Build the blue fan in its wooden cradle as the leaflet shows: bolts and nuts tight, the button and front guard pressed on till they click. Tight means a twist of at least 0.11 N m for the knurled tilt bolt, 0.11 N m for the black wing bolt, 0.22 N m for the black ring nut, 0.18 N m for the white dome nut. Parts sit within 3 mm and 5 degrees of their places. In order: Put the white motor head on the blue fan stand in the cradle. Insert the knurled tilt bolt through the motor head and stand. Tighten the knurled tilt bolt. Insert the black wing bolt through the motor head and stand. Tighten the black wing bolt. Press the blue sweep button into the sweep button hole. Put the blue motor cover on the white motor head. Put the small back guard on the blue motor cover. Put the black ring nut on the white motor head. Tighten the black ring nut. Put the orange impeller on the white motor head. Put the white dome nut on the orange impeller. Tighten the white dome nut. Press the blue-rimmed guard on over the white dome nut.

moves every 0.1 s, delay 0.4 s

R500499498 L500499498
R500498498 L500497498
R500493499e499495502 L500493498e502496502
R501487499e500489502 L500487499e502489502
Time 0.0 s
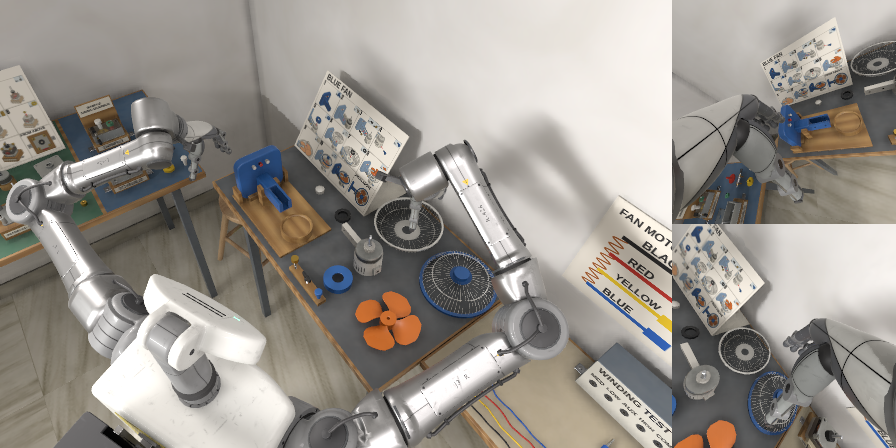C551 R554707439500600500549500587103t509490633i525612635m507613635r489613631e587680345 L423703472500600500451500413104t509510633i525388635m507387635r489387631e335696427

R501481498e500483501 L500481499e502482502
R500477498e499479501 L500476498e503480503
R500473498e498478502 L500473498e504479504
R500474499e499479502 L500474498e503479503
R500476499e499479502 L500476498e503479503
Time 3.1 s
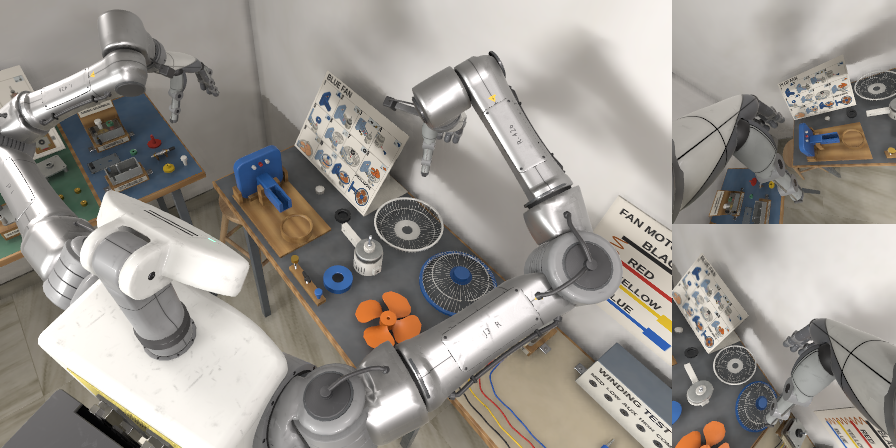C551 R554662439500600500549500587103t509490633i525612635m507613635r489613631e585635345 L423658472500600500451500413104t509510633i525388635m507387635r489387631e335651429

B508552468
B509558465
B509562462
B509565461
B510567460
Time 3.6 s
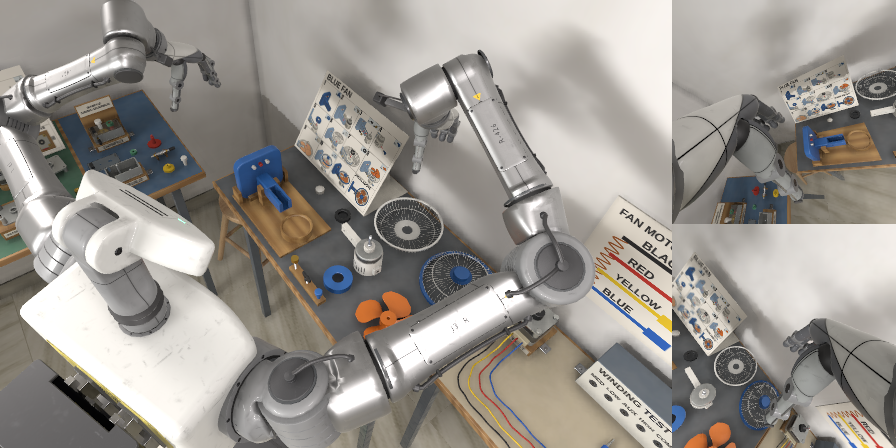C551 R549662441500600500556500583103t509490633i525612635m507613635r489613631e572635346 L421658485500600500444500417104t509510633i525388635m507387635r489387631e329651451

B510567459
B510567459
B510565460
B509562463
B508558465
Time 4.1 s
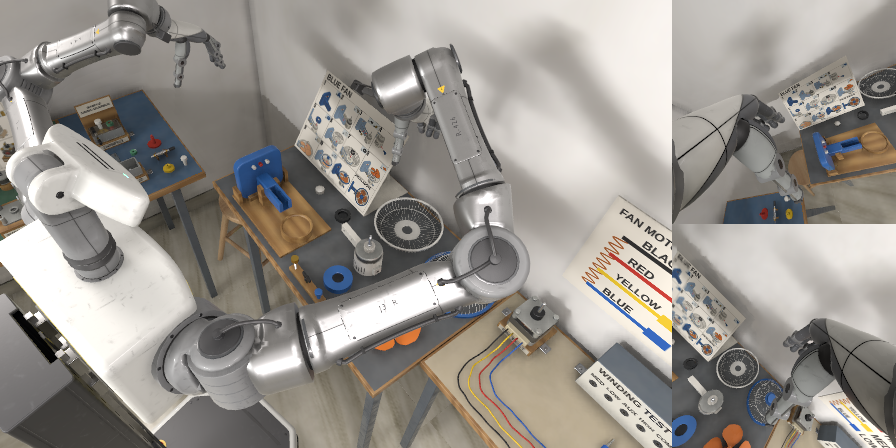C551 R540662447500600500567500574103t509490633i525612635m507613635r489613631e549635349 L420658508500600500433500425104t509510633i525388635m507387635r489387631e324651487

B507553468
B507545472
B505538477
B504531482
B503522487
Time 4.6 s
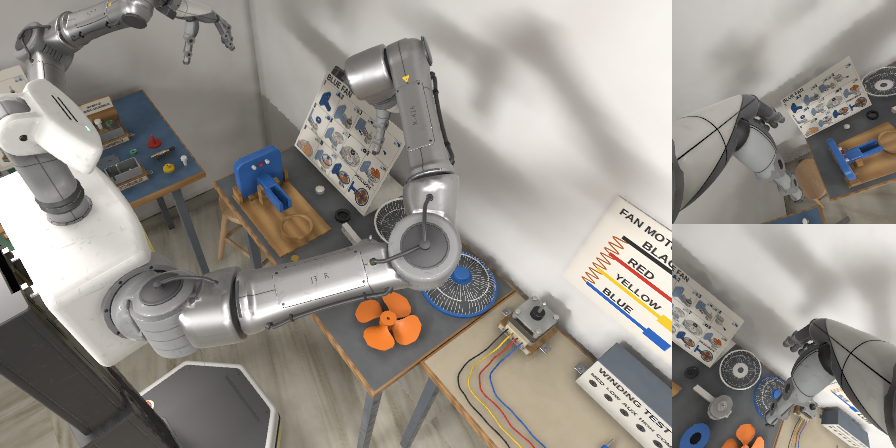C551 R533662453500600500577500564103t509490633i525612635m507613635r489613631e529635354 L422658530500600500424500435104t509510633i525388635m507387635r489387631e325651521

B502513492
hold
hold
hold
hold
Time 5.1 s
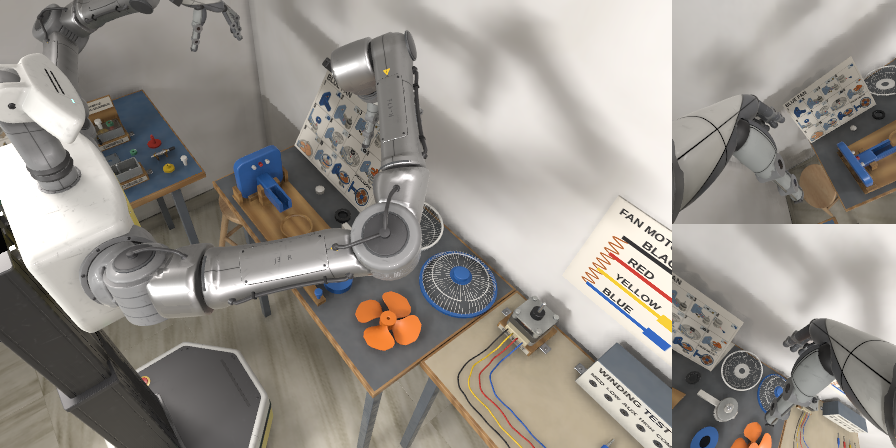C551 R530662457500600500581500559103t509490633i525612635m507613635r489613631e520635357 L424658541500600500419500441104t509510633i525388635m507387635r489387631e326651537

hold
hold
R499500499501500500500
R496501500503501502500
R492503503506501505500
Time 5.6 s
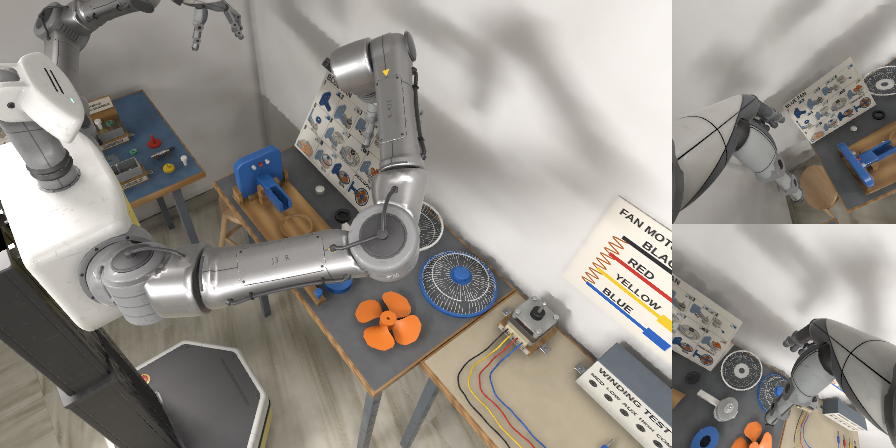C551 R530662456500600500581500559103t509490633i525612635m507613635r489613631e520635358 L424658541500600500419500441104t509510633i525388635m507387635r489387631e326651537

R486505508509502509500e501505500
R481507513512503513500e501506499
R475507516515504517500e502511498
R470507518517506522500e503515496
R465505518519508527500e503517496
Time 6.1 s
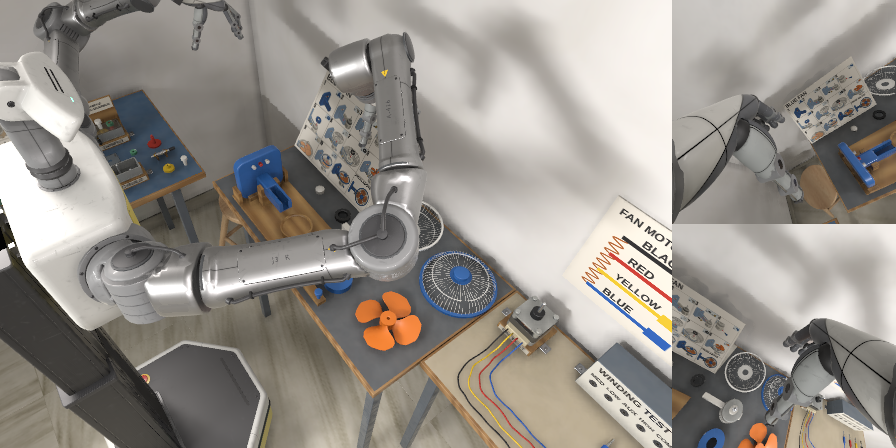C551 R527663458495600505581501558103t509490633i525612635m507613635r489613631e521637357 L424658541500600500419500441104t509510633i525388635m507387635r489387631e326651537

R461501518521509533500e503519494
R459496518522511538500e503522492
R460489516521514544500e503525491
R462483513520516551500e502526491
R467476509518517557500e502529487
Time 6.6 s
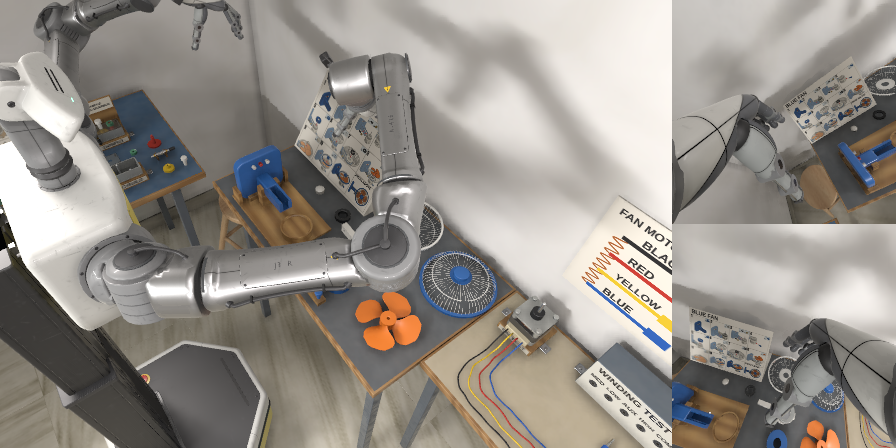C551 R511666469463586534584516551103t509490633i525612635m506613635r489613631e522643354 L424658541500600500419500441104t509510633i525388635m507387635r489387631e326651537

R476472505516518563500e501530486
R487469501513518568500e500529486
R500469498510518572500e499530485
R511464495511516574500e498533488
R524458494515514574500e497536493
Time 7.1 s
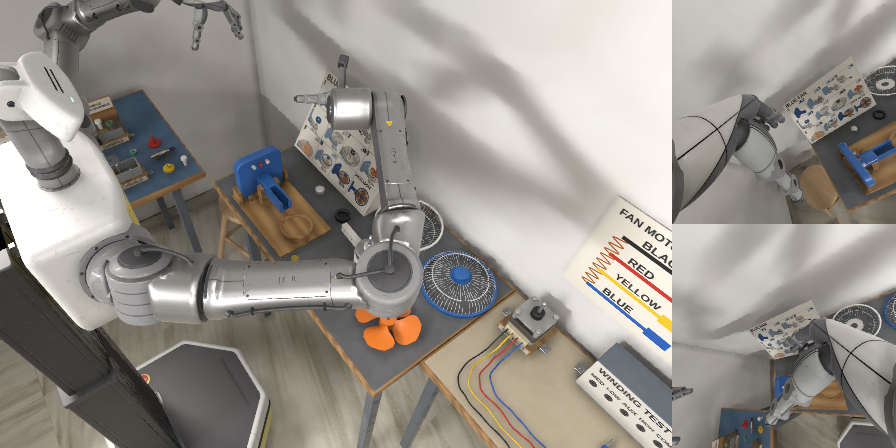C551 R491656479431518570561566544103t509490633i525612635m506613635r489613631e523655349 L424658541500600500419500441104t509510633i525388635m507387635r489387631e326651537

R541462492516515573500e496537497
R559479490514517573500e495538498
R570504488510519572500e494538497
R574533486505522571500e493537496
R569560482500524570500e492536496
